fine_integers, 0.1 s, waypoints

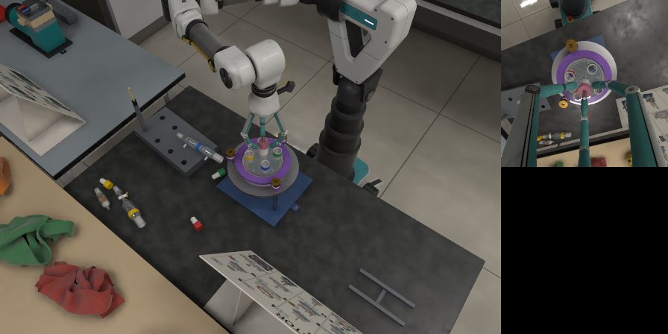R 421 -3 243, 0 0 -100, 64 77 0, 35, tips 0 -24 199, 21 12 200, -20 12 199. Base. Camera 902 499 1130, -37 -43 -82, -74 68 -2
42073,-279,24251,10657,29517,39,3455,0,-2375,19903,2076,1184,19953,-2030,1160,19937,0,0,0

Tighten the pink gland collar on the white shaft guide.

42104,-236,24263,6548,30657,-36,3452,0,-2321,19896,2008,1200,19945,-2035,1171,19932,98,-11,0
